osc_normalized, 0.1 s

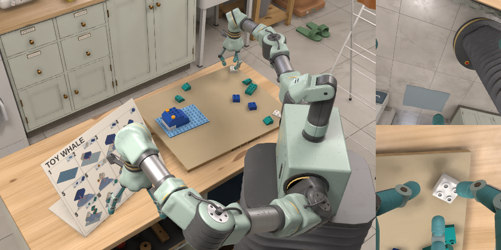R 268 -809 951, 0 0 -100, -99 -10 0, 49, tips 0 -33 147, 28 16 146, -28 16 146. L 508 219 1199, 0 0 -100, 0 -100 0, 142, tips 0 82 147, 71 -41 147, -71 -41 147. Base. Camera 300 1015 2253, 7 -73 -68, -99 -10 1

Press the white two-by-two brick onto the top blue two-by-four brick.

[-0.002, -0.006, -0.003, 0.000, 0.000, 0.000, 0.30, 0.000, 0.000, 0.000, 0.000, 0.000, 0.000, 0.000, 0.000, 0.000, 0.000, 0.000, 0.000, 0.000, 0.000, 0.000, -1.00, 0.000, 0.000, 0.000, 0.000, 0.000, 0.000, 0.000, 0.000, 0.000, 0.000, 0.000, 0.000]
